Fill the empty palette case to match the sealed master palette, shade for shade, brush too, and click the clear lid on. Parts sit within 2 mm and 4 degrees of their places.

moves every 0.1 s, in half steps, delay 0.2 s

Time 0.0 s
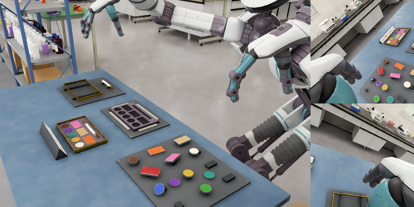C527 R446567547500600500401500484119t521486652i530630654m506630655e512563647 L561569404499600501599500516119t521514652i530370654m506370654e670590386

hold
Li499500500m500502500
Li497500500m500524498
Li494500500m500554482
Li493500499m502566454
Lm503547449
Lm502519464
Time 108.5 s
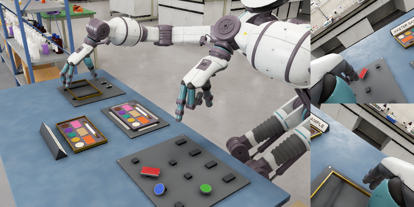C527 R414624556500600500417500445119t521486652i529628654m505627655e513594651 L530603443500600500575500567085t521514651i521371653m508446593e635563384

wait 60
R498516499
R498530499
R498536499
R500526500
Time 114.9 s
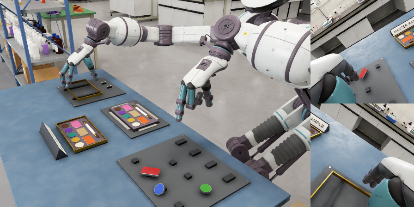C527 R414627556500600500417500445119t521486652i529628654m506631655e513596650 L530603443500600500575500567085t521514651i521371653m508446593e635563384

R500516500
R500510500 L500500500
hold
hold
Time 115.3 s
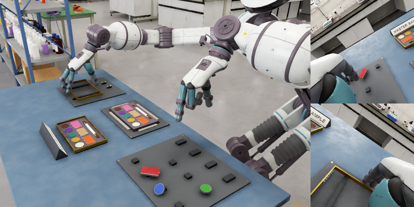C527 R414631556500600500417500445119t521486652i529628654m506631655e514598651 L530603444500600500575500567085t521514651i521371653m508446593e635563384

R500500500
hold
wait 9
Rt500503501i500497500m500497500
Rt500505501i500496500m500495500
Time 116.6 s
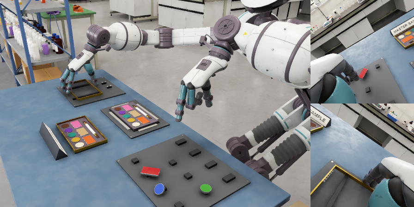C527 R414632556500600500417500445119t521486652i529628654m506631655e514598651 L529604444500600500575500567085t521514651i521371653m508446593e635563384

Rt500504501i500501500m500495500
Rt500499500m500495500
Rm500495500
Rm500495500
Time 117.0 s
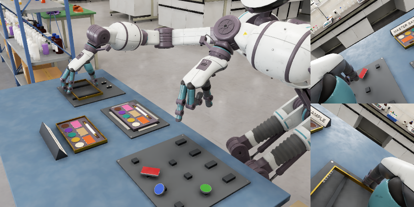C527 R414632556500600500417500445117t521487652i529625655m506624654e514598651 L529604444500600500575500567085t521514651i521371653m508446593e635563384

Rm500495500
Rt500511503i500499500m500498500
Rt500528505i500488503m500494500
Rt501542504i500479503m500489500
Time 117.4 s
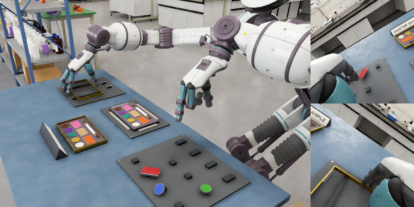C527 R414632556500600500417500445115t521487652i529624655m506621654e514598651 L529604443500600500575500567085t521514651i521371653m508446593e635563384

Rt501546503i500476504m500484500
Ri500475503
hold
hold
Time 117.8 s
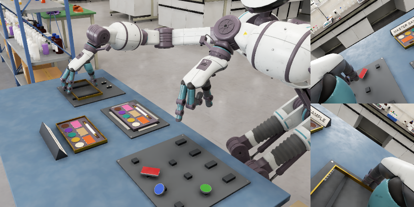C527 R414631556500600500417501445110t521492653i530623656m506622654e514598650 L530604444500600500575500567085t521514651i521371653m508446593e635563384

hold
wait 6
R500496500
R500488500
R500478500
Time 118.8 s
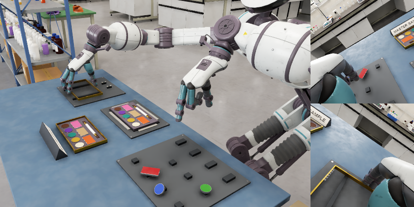C527 R414631556501600501417501445110t521492653i530622656m506622654e513598650 L529604444500600500575500567085t521514651i521371653m508446593e635563384

R504470497
R521468479
R542472460e498486499
R562476441e498486499
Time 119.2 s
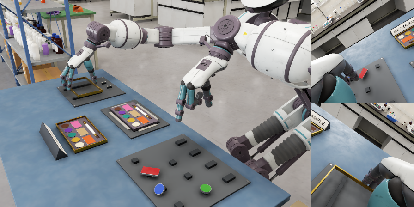C527 R415626555500600500417500445110t521492653i530622656m506622654e513596650 L529604444500600500575500567085t521514651i521371653m508446593e635563384

R574478431
R579482425
R579486425
R579490425t501542502i499476503m501483500e490494475
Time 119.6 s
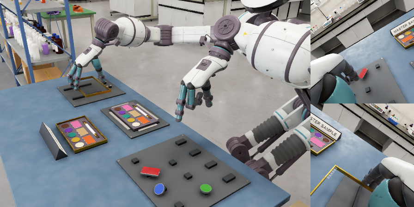C527 R431621540500600500417500445110t521492653i530622656m506622654e512594649 L529604443500600500575500567085t521514651i521371653m508446593e635563384

R581494426e489494472
R582496424e489496468
R582500424e488500461
R579504425501500498500e488502456
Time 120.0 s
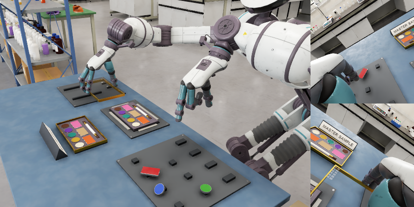C527 R448620524500600500417500445110t521492653i529622656m506622654e511594644 L529603444500600500575500567085t521514651i521371653m508446593e635563384

R579508425e487504454
R579512425e488504452
R578516427
R573520433
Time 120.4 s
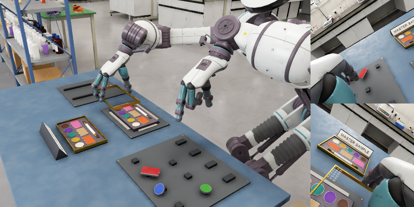C527 R462622511500600501417501445110t521492653i529622656m506622654e508594635 L529604443500600500575500567085t521514651i521371653m508446593e635563384

R564524442
R547524454
R534520467
R517512484
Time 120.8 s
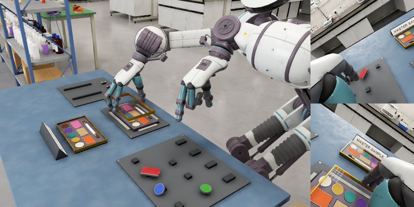C527 R475626498500600501417501445110t521492653i529622656m506622654e507597625 L529604443500600500575500567085t521514651i521371653m508446593e635563384

R507504495
hold
hold
hold
hold
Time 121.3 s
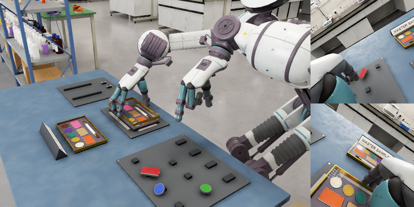C527 R477628496501600501417501445110t522492653i529622656m506622654e507599623 L529604443500600500575500567085t521514651i521371653m508446593e635563384

hold
hold
hold
hold
hold
hold
hold
hold
hold
Rt502541502m500483500
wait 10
R500506504499500502500e501498507
R503512508496502503500e503504517
R503514508496502503500t500541502
R501512503
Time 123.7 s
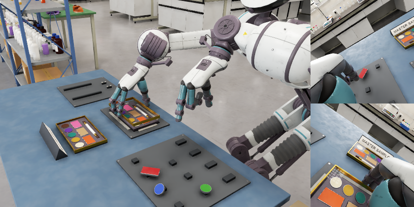C527 R477629497500600500416499445110t522492653i529622656m506622654e507599625 L529604443500600500575500566085t521514651i521371653m508446593e635563384

R498506499
R498504495
R498500495
R498500495
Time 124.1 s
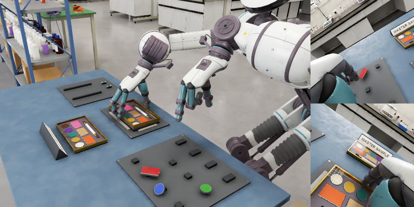C527 R477631497499600499416499445110t522492653i529622656m506622654e507600625 L529604443500600500575500567085t521514651i521371653m508446593e635563384

R500502496503500499500
R500506496505500498500
R499506497505500498500
R500506500
